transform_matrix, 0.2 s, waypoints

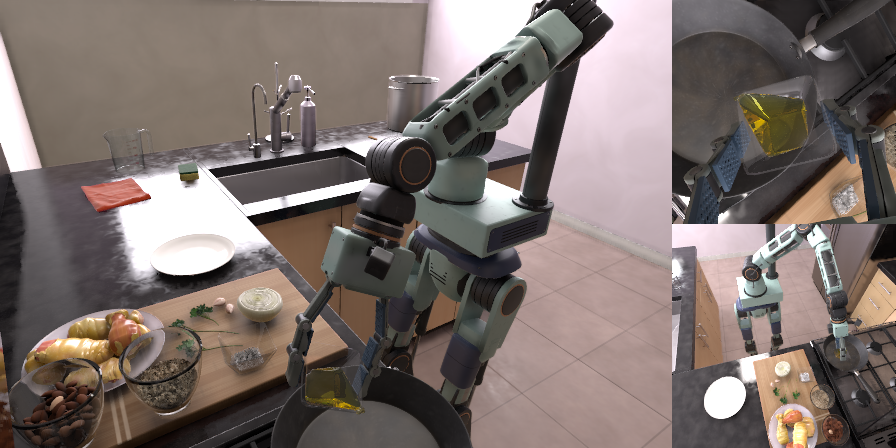R 573 336 142, 44 16 -88, 87 -32 38, 81. Camera 780 692 562, -46 -77 -45, -86 51 1
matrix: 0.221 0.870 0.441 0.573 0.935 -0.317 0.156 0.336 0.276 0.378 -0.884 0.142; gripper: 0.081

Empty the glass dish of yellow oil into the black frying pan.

matrix: 0.163 0.869 0.468 0.576 0.966 -0.236 0.102 0.339 0.199 0.435 -0.878 0.142; gripper: 0.064
